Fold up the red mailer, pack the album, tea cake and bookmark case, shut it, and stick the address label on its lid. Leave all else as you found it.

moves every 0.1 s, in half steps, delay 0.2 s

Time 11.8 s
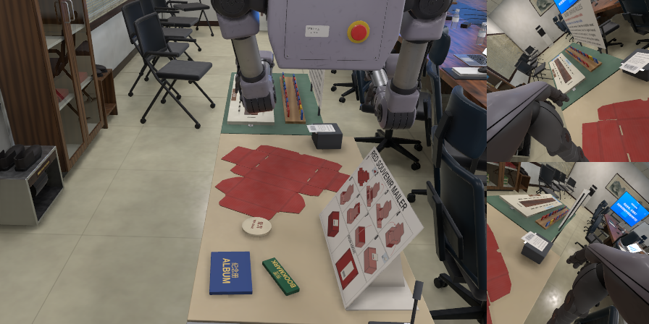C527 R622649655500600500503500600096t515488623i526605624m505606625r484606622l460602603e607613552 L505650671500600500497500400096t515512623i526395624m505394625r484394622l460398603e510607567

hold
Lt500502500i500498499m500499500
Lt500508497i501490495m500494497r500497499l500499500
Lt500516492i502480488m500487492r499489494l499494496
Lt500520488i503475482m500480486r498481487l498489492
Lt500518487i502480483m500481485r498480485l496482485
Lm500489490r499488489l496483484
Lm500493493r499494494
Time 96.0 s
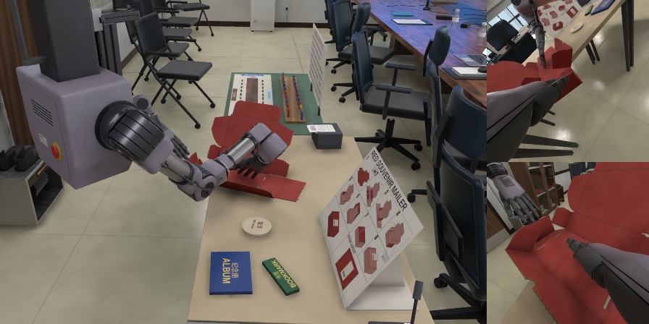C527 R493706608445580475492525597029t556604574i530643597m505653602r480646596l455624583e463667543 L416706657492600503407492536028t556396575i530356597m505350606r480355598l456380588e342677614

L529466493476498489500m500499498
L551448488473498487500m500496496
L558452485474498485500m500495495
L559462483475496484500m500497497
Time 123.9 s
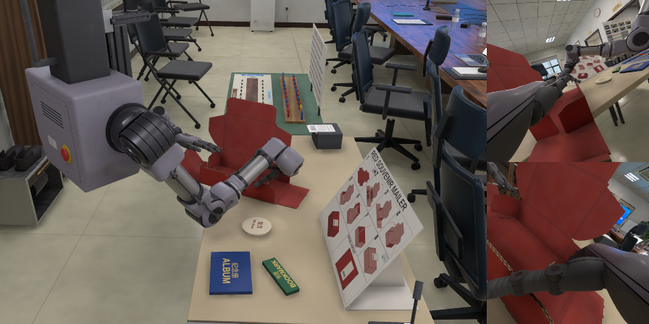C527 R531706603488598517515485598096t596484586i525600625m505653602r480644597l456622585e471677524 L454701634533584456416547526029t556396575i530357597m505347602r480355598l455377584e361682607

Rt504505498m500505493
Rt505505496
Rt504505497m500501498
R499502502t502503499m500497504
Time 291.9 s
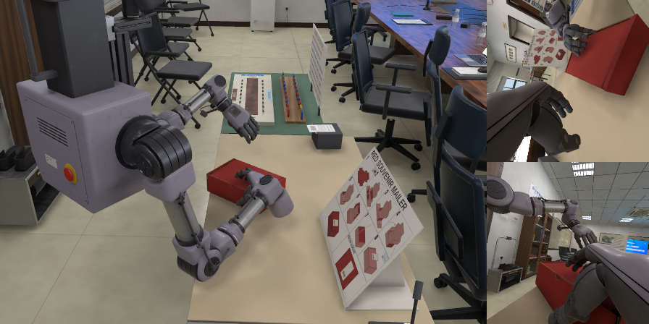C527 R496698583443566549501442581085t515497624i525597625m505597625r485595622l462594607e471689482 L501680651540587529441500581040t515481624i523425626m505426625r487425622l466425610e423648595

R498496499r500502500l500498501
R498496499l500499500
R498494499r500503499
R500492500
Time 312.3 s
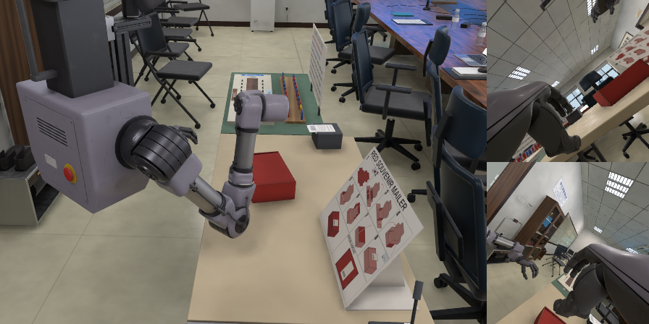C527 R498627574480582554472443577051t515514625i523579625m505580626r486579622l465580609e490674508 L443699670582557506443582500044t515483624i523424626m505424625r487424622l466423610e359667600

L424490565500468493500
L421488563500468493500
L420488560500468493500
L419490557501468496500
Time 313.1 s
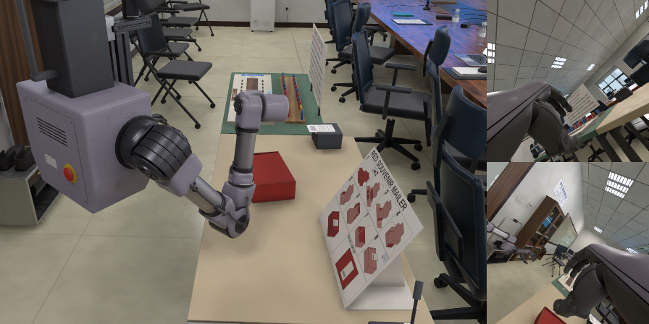C527 R498627574480582554472443577051t515514625i523579625m505580626r486579622l465580609e490674508 L410694698575549544457587476044t515483624i523424626m505424625r487424622l466423610e344660603

hold
hold
L500500500
hold
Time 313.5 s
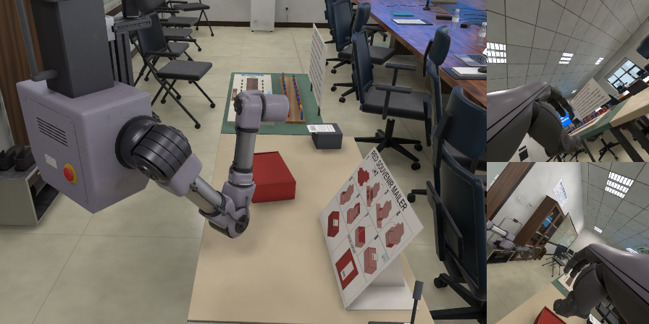C527 R498627574480582554472443577051t515514625i523579625m505580626r486579622l465580609e490674508 L403693703572548550460587472044t515483624i523424626m505424625r487424622l466423610e342658603

B502499498
B510497491
B522492481
B534488470
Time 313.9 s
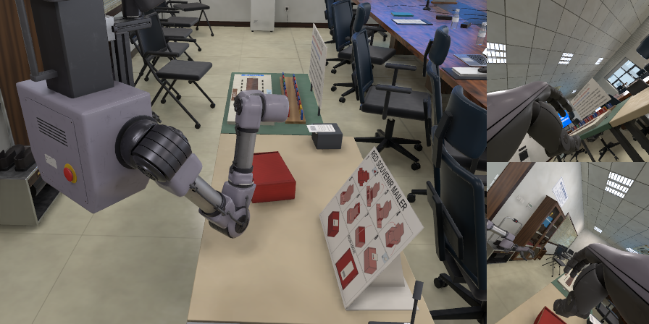C527 R498627574480582554473443577051t515514625i523579625m505580626r486579622l465580609e490674508 L403693703572548550460587472044t515483624i523424626m505424625r487424622l466423610e342658604

B544483460
B552480453
B558477449
B561476446
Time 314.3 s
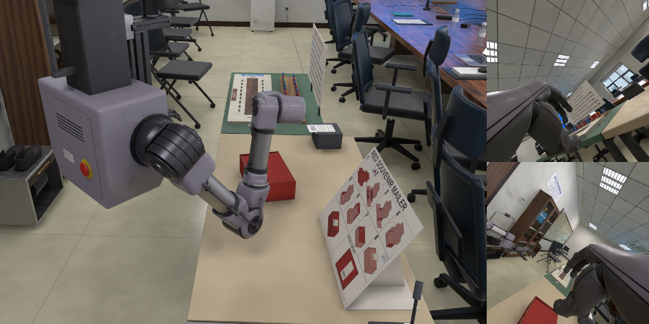C527 R515627573485582555479443579051t515514625i523579625m505580626r486579622l465580609e502674507 L431693709575548544458588476044t515483624i523424626m505424625r487424622l466423610e363658615

B563475443
B563475442
B560476445
B556478450
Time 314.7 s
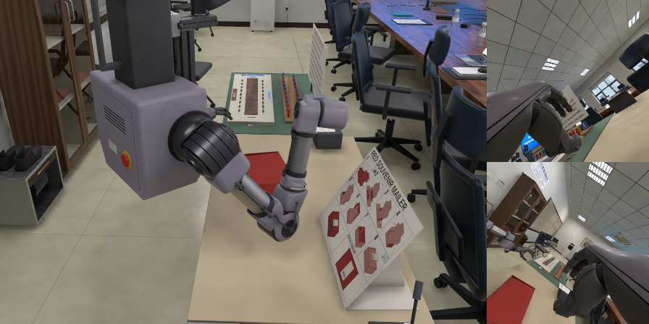C527 R549627567494582557491443581051t515514625i523579625m505580626r486579622l465580609e526674504 L488693714581548532455588482044t515483624i523424626m505424625r487424622l466423610e405658632

B547482459
B538485466
B528490474
B516494485
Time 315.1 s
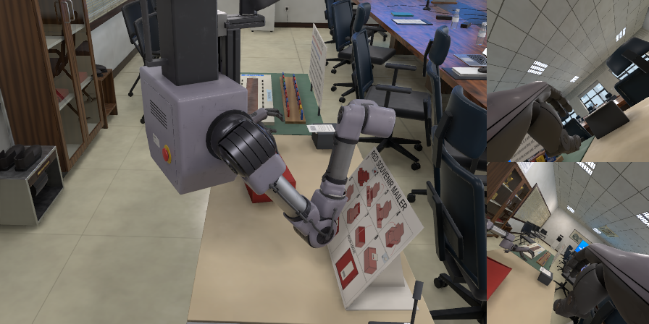C527 R581626556502582557503443582051t515514625i523579625m505580626r486579622l465580609e548674498 L541693711585548520453588489044t515483624i523424626m505424625r487424622l466423610e447658642

hold
hold
hold
hold
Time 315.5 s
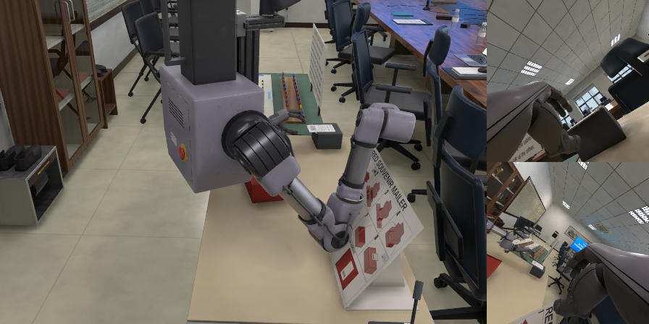C527 R592626551505582557507443582051t515514625i523579625m505580626r486579622l465580609e556674494 L560693708586548516452588492044t515483624i523424626m505424625r487424622l466423610e462658643

hold
hold
hold
L519504503t500499500i500501500m500501500r500501500
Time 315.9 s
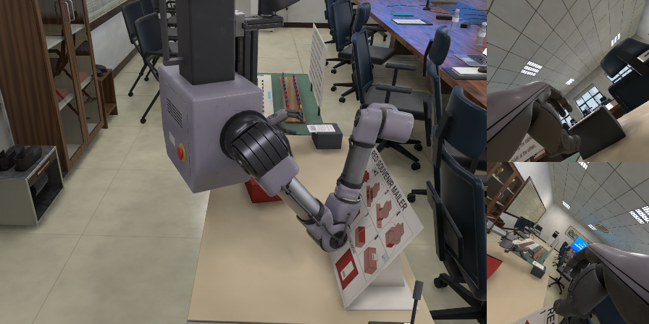C527 R591627552505582557507443582051t515514625i523579625m505580626r486579622l465580609e556674495 L558693708586548516452588492044t515483624i523424626m505424625r487424622l466423610e461658643

L541508507t500496500i500505500m500504500r500505500l501503500
L551508507t500495500m500505500
L544506505i499505500m500505500r500505500l501503500
L541506503t500497500i499506500m500505500r500505500l501503500
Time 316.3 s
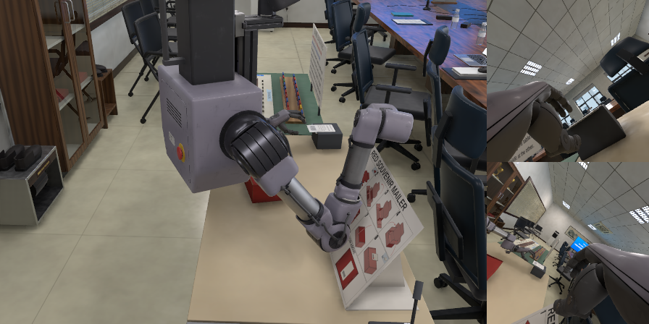C527 R590627551505582557507443582051t515514625i523579625m505580626r486579622l465580609e556674495 L562694709586548516452588492041t515482624i523425626m505425625r487425622l466423610e467658643

L537502502t500497500m500505500r500505500l501503500
L523500501t500497500i499506500m500505500r500505500l501504500
Lt500497500i499506500m500505500r500505500l501504500
Lt500497500i499506500m500505500r500505500l501504500
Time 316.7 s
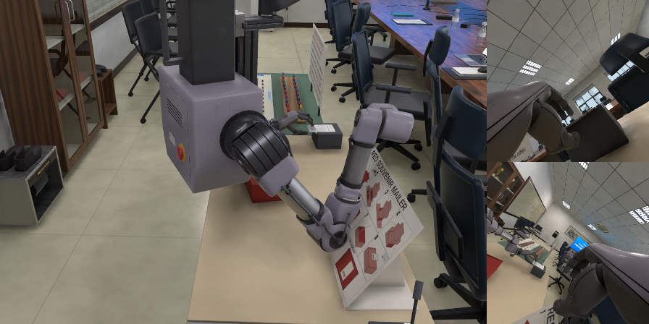C527 R591627551505582557507443582051t515514625i523579625m505580626r486579622l465580609e556674495 L571695710586548516453588492030t515477624i522432626m505432625r487432622l467428610e481653644

Lt500497500i499506499m500505500r500506500l501505500
Lt500496500i499506500m500505500r500506500l501506500
Lt500496500i500505500m500505500r501506500l501506500
Lt500496500i500505500m500505500r501506500l501507500
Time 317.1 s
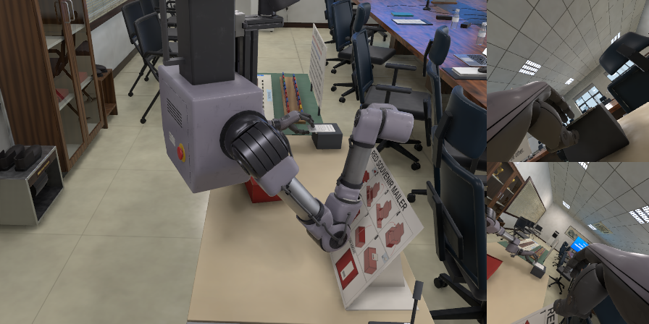C527 R591627551505582557507443582051t515514625i523579625m505580626r486579622l465580609e556674495 L572695709586548516452587492019t515474624i522440625m505438625r488438622l468433610e483652645

L500500500t500496500i499506500m500505500r501506500l501507500
Lt500496500i500504500m500505500r500505500l501507499
Lt500496500i500500499m500505500l501506499
Lt500496500i500499499m500501500l501504500
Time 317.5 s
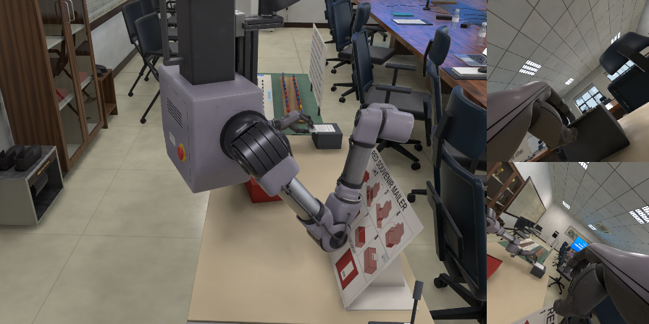C527 R591627551505582557507443582051t515514625i523579625m505580626r486579622l465580609e556674495 L572695709586548516452588492009t515469624i521445626m505444625r489446622l470441610e483652645

L500500500t500495500
L500490500t500495500
L503476499t500495500
L506468499t501487495i499507497m500505498r500503499l501503500
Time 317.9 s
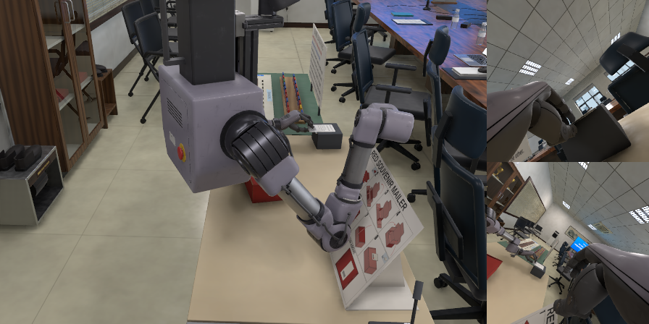C527 R591627552505582557507443582051t515514625i523579625m505580626r486579622l465580609e556674495 L572694710586548516452588492003t515464624i521445625m505446626r489448622l471447610e483652645

L507462500t504473487i499515494m500509496r500505498
L510458499t506465478i498520490m500512493r501507497
L512454500t505467480m500513493
L512450500t505468482i498521490m500514493l500501500
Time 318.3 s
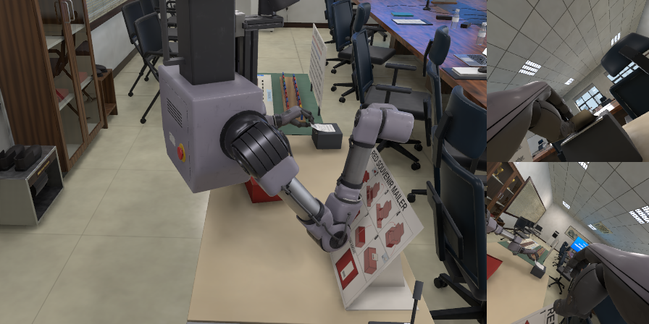C527 R591627551505582557507443582051t515514625i523579625m505580626r486579622l465580609e556674495 L573689710586549516452587491000t515458623i521448624m505447626r489451621l471450610e476656644

L512444500t504475487i499517492m500512494
L507438500t504480490i499515493m500511494r500499500
L506438494
L519448464501506503500
